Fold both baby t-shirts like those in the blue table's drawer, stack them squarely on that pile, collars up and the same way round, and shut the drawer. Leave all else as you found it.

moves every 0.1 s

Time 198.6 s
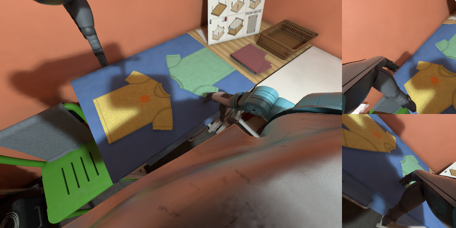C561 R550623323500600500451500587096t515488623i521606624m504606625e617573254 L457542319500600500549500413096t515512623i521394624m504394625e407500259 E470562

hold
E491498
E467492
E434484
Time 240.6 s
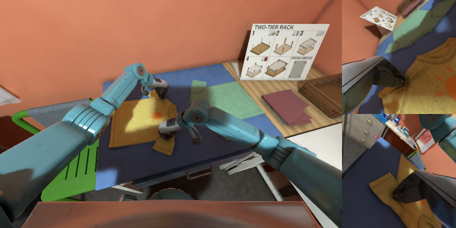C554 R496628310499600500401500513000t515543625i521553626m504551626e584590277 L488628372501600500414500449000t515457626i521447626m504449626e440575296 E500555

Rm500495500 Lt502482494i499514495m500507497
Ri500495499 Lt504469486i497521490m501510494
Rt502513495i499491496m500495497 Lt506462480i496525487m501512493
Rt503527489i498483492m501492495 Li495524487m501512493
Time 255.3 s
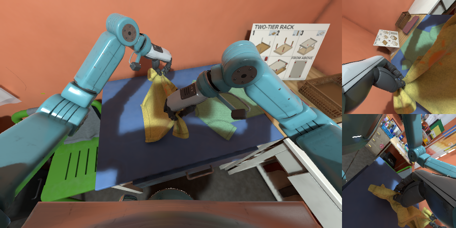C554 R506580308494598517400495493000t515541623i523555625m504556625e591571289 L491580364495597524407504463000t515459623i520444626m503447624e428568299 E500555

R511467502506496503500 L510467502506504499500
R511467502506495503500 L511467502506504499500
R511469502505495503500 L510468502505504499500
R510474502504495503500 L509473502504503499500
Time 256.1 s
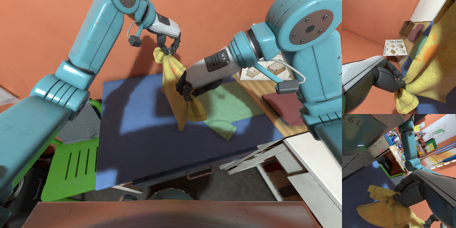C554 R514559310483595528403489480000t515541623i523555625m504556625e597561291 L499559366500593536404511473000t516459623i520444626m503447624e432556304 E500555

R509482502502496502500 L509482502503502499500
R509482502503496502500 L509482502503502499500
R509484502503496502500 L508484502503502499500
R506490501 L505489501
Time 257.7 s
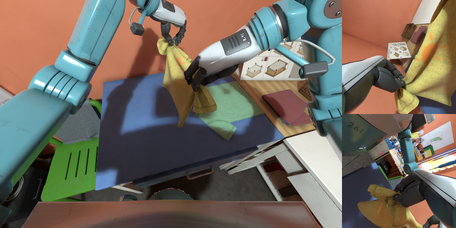C554 R518551311479593530404487474000t515542622i523555625m504556625e599558292 L503551367503592539404513476000t516459623i520444626m503447624e436551306 E500555

L500500500500501500500
hold
hold
hold
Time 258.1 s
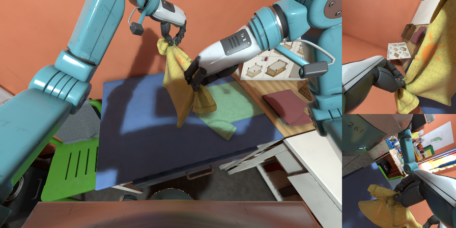C554 R518551311479593530404487474000t515542622i523555625m504556625e599558292 L503551367503592539404513477000t516459623i520444626m503447624e436551306 E500555

hold
hold
hold
hold
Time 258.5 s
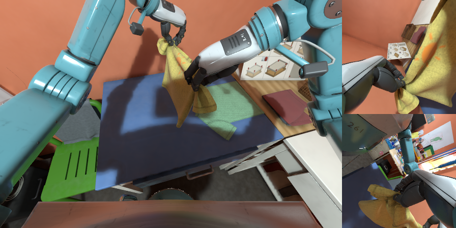C554 R518551311479593530404487474000t515542622i523555625m504556625e599558292 L503551367503592539404513477000t516459623i520444626m503447624e436551306 E500555

hold
hold
hold
R502500500 L501500501
R510503502 L510502503
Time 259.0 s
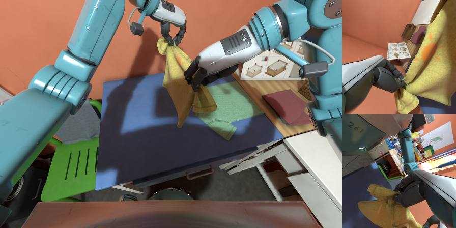C554 R518551311479593530404487474000t515542622i523555625m504556625e599558292 L503551367503592539404513477000t516459623i520444626m503447624e436551306 E500555

R519505505 L520504505
R525506507 L526506506
R526506507 L526506507
R525506507 L525506507
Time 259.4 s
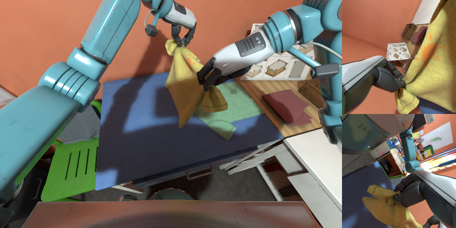C554 R525553313479593530404487474000t515542622i523555625m504556625e605560286 L511553369503592539404513477000t516459623i520444626m503447624e443549306 E500555

R523507506 L522507506e514493500
R512512503500499500500 L512512503e501497500
R499518500500498500500 L499517500500502500500e491507499
R491521498500497499500 L491521498e487515498
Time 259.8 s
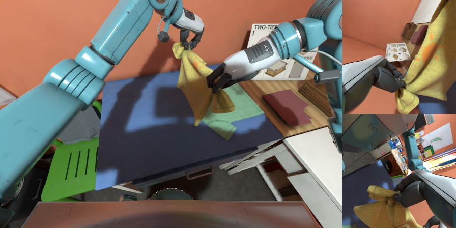C554 R532559315478593530405487473000t515542622i523555625m504556625e609563281 L517558371503592539403513478000t516459623i520444626m503447624e445548306 E500555

R489520497 L489521497500503500500
R486517496499498499500 L485518496
R481515494 L480515495499502500500
R476514494498499499500 L476514494498501500500
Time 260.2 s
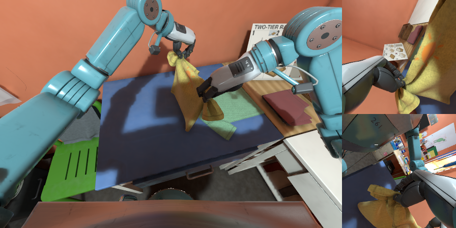C554 R526566313479594528405488470000t515542622i523555625m504556625e606567282 L511566369504592539403513481000t516459623i520444626m503447624e438555305 E500555

R476514494498499499500 L476514494498501500500
R477513494498498499500 L477514494498502501500
R477514494498498499500 L477515494498502501500
R476517494497499498500 L477517494497501501500
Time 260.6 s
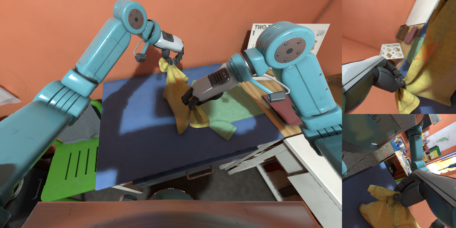C554 R518571311480595525406488468000t515542622i523555625m504555625e599570285 L503571367505593537402512482000t516459623i520444626m503447624e430561302 E500555

R475521494497499497500 L476521494496501500500e485516491
R475522494497498497500 L475522494496502500500e486516490
R476522494497498498500 L475523494496502501500
R476522494497498498500 L476523494496502501500
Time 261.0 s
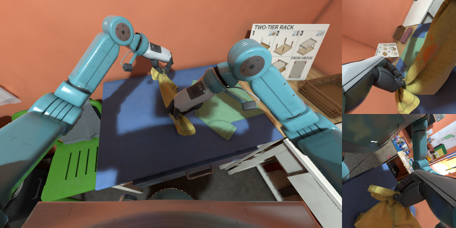C554 R506581308483597520406491467000t515542623i523555625m504555625e592574287 L491581364505595531402510484000t516459623i520444626m503447624e424567298 E500555

R475523494497499498500 L476523494496501501500
R475523494497499498500 L476522495497501501500
R475522493497498498500 L476523494497502501500
R476522494497498497500 L476523494496502501500
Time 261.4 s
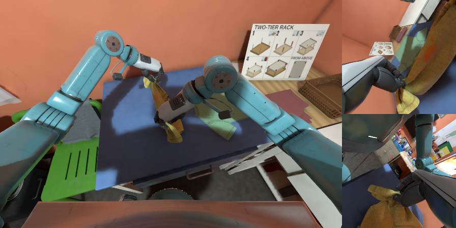C554 R496591305486598515407492465000t515542623i523555625m504555625e583578289 L481591361504596527401508486000t516459623i520444626m503447624e417571294 E500555

R476522494497498497500 L475523494496501501500
R476523494498499497500 L476523494496501501500
R476523494498498497500 L476523495496502502500
R476523494498498497500 L477524495495503502500
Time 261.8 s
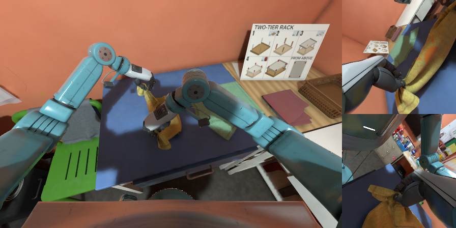C554 R486600303490599511407495463000t515542623i523555625m504555625e574581289 L471600359503598521401506487000t516459623i520444626m503447624e411574290 E500555

R476524494498498497500 L477524495495502502500
R476524494497498497500 L477524494495502502500
R476523494497498497500 L477524494495502503500m502509496
R477523494498498497500 L478524494495502502500
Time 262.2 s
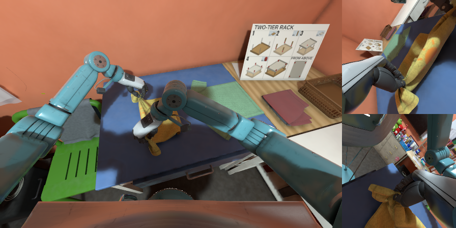C554 R477609301494600507408497461000t515542623i523555625m504555625e564583289 L463609356501599515401503490000t516459623i520444626m503447624e408576287 E500555

R477524494498498497500 L477524495496502502500
R475523493498498497500 L475523495495502501500i499525488
R474522493497497498500 L474523494493503500500t503468483
R474522493497497499500e475498500 L474522494493503500500
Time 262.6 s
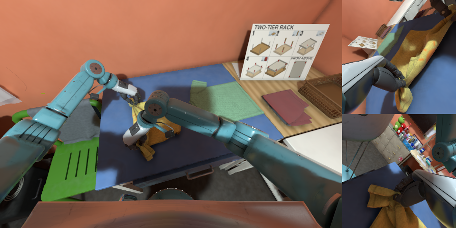C554 R466620298499600503410500457000t515542623i523555625m504555625e553585288 L451620354500600506400500493000t517459624i522444626m505447624e406577285 E500555

R475520494497498499500e479492504 L476520495493502500500
R484512497e487492504 L485513497t502468483m500509495
L494505499
hold
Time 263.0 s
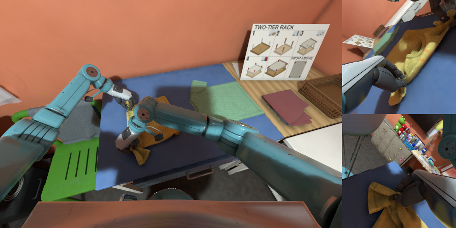C554 R459625296500600500411500455000t515542623i523555625m504555625e547582289 L445626352500600500400500495000t518459624i522445626m504447624e406577285 E500555

R501500500 L500500500
hold
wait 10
Li497524488
Rt503522489i497484492m500494496 Lt501475488i497518491m500504497
